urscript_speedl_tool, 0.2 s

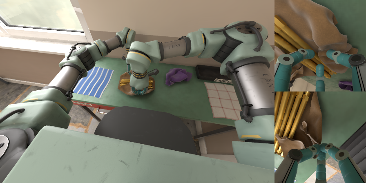R 11 424 283, 1 100 7, -6 7 -100, 0, tips 0 -7 147, 7 3 149, -2 4 148. L -6 473 459, 19 92 -35, 16 32 93, 29, tips 0 23 147, 19 -10 146, -19 -11 146. Base. Head 10 56. Camera 1248, 0 83 56, 100 0 0

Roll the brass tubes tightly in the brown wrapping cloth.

speedl(in_tool([0.000, 0.000, 0.000, 0.00, 0.00, 0.00]), a=5) # right
rq_move(161) # right
set_thumb([0.000, 0.000, 0.000]) # right
set_index([0.000, 0.000, 0.000]) # right
set_middle([0.000, 0.000, 0.000]) # right
speedl(in_tool([-0.007, 0.021, -0.037, -0.20, 0.13, -0.04]), a=5) # left
rq_move(155) # left
set_thumb([0.000, 0.014, -0.001]) # left
set_index([0.000, 0.000, 0.000]) # left
set_middle([0.000, 0.000, 0.000]) # left
set_base([0.000, 0.000, 0.00])
set_head([0.00, 0.00])
